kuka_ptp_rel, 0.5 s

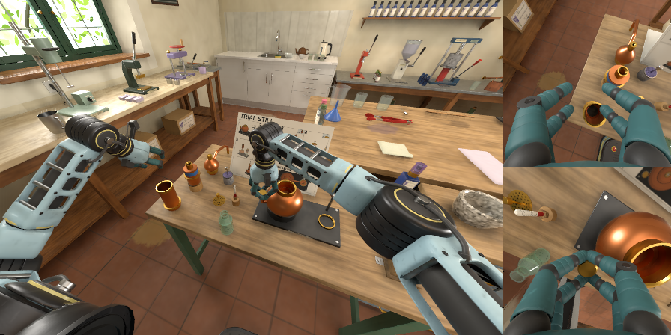R joints 85 -10 -82 52 -100 93 -55, 510 93 138, 0 0 -100, 43 -90 0, 0, tips 19 -5 130, 19 6 131, -19 6 130, -19 -5 129. L joints -2 61 26 117 -125 91 -66, 478 482 218, 55 15 -82, 26 -97 0, 40, tips 19 28 131, 19 -28 131, -19 -28 131, -19 28 131. Torso joints 679. Base. Head 16 41. Camera 136 26 587, 72 21 -66, 27 -96 0

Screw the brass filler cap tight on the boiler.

R: PTP_REL {A1 -0.92, A2 -0.47, A3 1.81, A4 -0.81, A5 -1.67, A6 1.06, A7 58.37}
L: GRIP(39.8)
